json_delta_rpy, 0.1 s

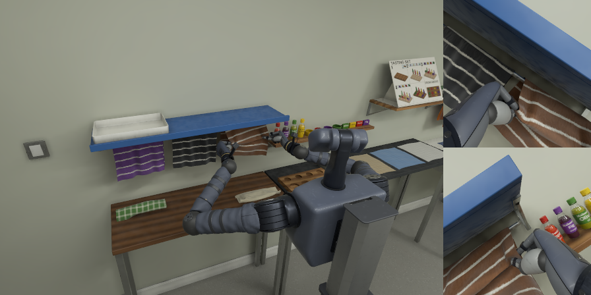R 664 -61 1179, 61 78 -15, 78 -55 31, 0, tips 14 41 124, 17 50 125, 6 45 63, -10 41 57, -22 41 51. L 657 149 1179, 66 -74 -15, -74 -60 -30, 0, tips 4 -52 120, 20 -34 119, 6 -47 65, -10 -42 56, -22 -41 51. Base. Camera -568 616 1816, 84 -29 -45, -32 -95 -1

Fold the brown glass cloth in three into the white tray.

{"right": {"ring": {"ring_x": 0.4, "ring_y": 1.7, "ring_z": -0.8}}}
